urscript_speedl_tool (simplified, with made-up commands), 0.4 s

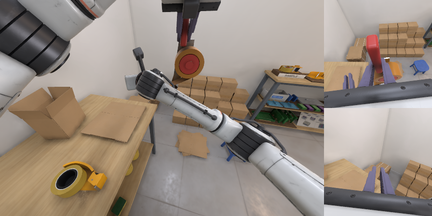R -101 216 496, -27 31 91, 96 0 29, 14. L 76 47 452, 8 66 75, 100 -2 -10, 22. Base. Camera 588, 0 63 78, 100 0 0

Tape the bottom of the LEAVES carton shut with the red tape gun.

right: speedl(in_tool([0.002, -0.002, 0.000, 0.00, 0.00, 0.00]), a=5)
right: rq_move(228)
left: speedl(in_tool([0.000, -0.003, 0.001, 0.00, 0.00, 0.00]), a=5)
left: rq_move(255)
set_base([-0.172, -0.006, 0.209])
